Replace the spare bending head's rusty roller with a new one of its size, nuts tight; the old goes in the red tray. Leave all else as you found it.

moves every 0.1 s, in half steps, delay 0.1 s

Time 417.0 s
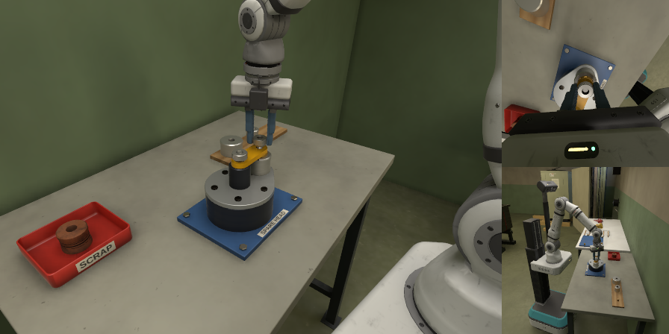C531 R506571392501600501596500471029e556459335

R499500494499560502500
R498500496499544502500
R498500496499540502500
R498500496500540503500
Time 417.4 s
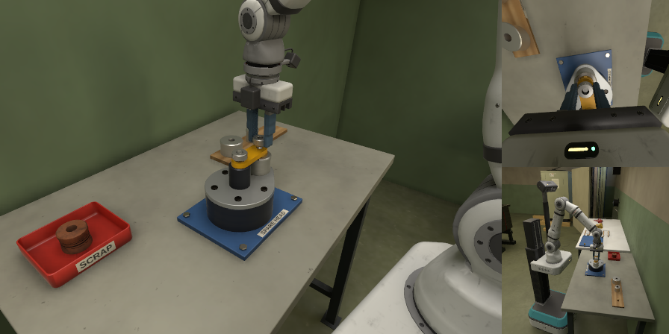C531 R506571392501600500574500433029e556459335

R498500496500544503500
R498500496499572502500
R498500496499602502500
R497500498499618502500
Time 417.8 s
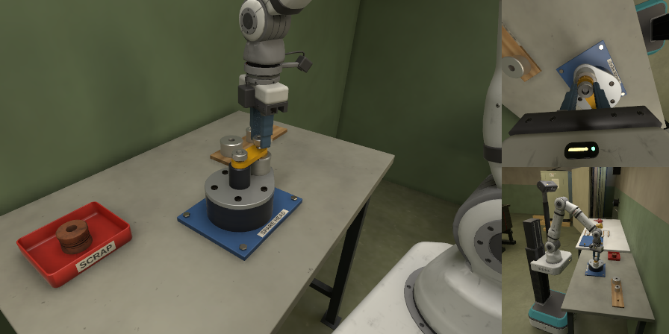C531 R506571392501600500538500408029e556459335

R497500498500616503510
R497500498500584503507
hold
R500500500500468500500
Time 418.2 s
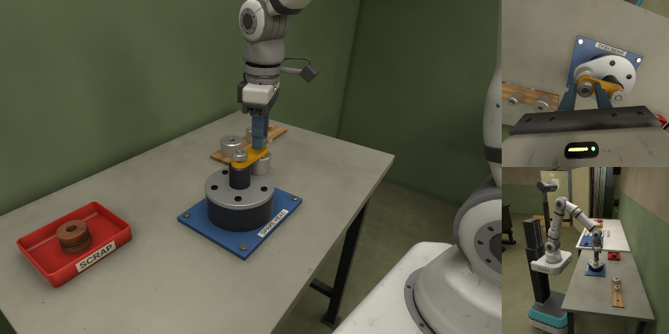C531 R506572391500600500470500404039e556459335

R502500501500410500500
R500500500501382498500
R500500500501376498500
R500498500500376497500
